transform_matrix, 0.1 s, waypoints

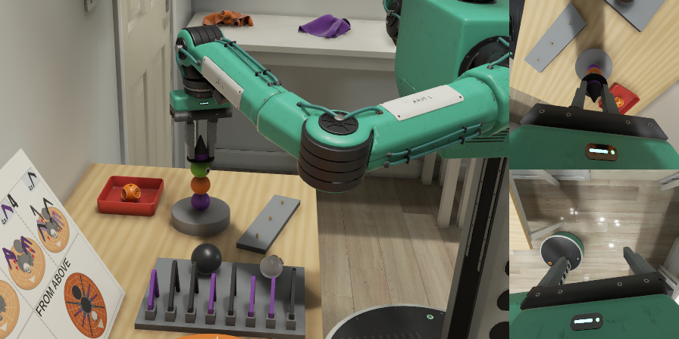R 401 -528 1154, 0 0 -100, 0 -100 0, 110. L 611 90 961, 0 0 -100, 98 19 0, 28. Base. Camera 692 1273 1493, -14 -89 -43, -99 14 4
right matrix: 1.000 0.000 -0.002 0.401 0.000 -1.000 0.002 -0.528 -0.002 -0.002 -1.000 1.154; gripper: 0.110
left matrix: -0.186 0.982 0.002 0.611 0.982 0.186 0.004 0.090 0.003 0.003 -1.000 0.961; gripper: 0.028
base: 0.000 0.000 0.000

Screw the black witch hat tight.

right matrix: 1.000 0.000 -0.001 0.401 0.000 -1.000 0.001 -0.528 -0.001 -0.001 -1.000 1.154
left matrix: -0.185 0.983 -0.001 0.612 0.983 0.185 0.002 0.090 0.002 0.000 -1.000 0.962; gripper: 0.021
